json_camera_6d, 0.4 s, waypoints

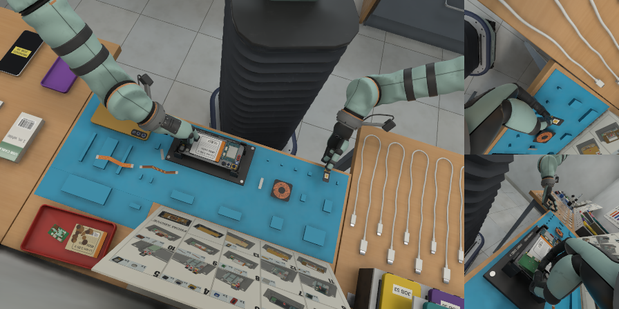R -118 -38 739, 0 33 94, 95 30 -10, 0, tips 15 30 91, 16 46 91, 5 37 55. L 240 34 742, -45 84 -30, 13 -28 -95, 0, tips 14 -35 104, 15 -44 105, 5 -38 52. Base. Camera 724, 8 -36 -93
{"right": {"position": [-0.118, -0.038, 0.739], "rotation": [0.313, -0.897, 0.313, 0.950, 0.296, -0.103], "gripper": 0.000, "thumb": [0.015, 0.030, 0.091], "index": [0.016, 0.046, 0.091], "middle": [0.005, 0.037, 0.055]}, "left": {"position": [0.240, 0.034, 0.742], "rotation": [0.885, 0.465, -0.019, 0.125, -0.276, -0.953], "gripper": 0.000, "thumb": [0.014, -0.035, 0.104], "index": [0.015, -0.044, 0.105], "middle": [0.005, -0.038, 0.052]}, "base": [0.000, 0.000, 0.000]}

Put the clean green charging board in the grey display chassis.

{"right": {"position": [-0.118, -0.037, 0.742], "rotation": [0.315, -0.907, 0.279, 0.949, 0.297, -0.103], "gripper": 0.000, "thumb": [0.016, 0.033, 0.088], "index": [0.016, 0.043, 0.090], "middle": [0.005, 0.037, 0.055]}, "left": {"position": [0.240, 0.033, 0.742], "rotation": [0.885, 0.465, -0.019, 0.125, -0.276, -0.953], "gripper": 0.000, "thumb": [0.016, -0.043, 0.101], "index": [0.016, -0.034, 0.101], "middle": [0.005, -0.038, 0.052]}, "base": [0.000, 0.000, 0.000]}
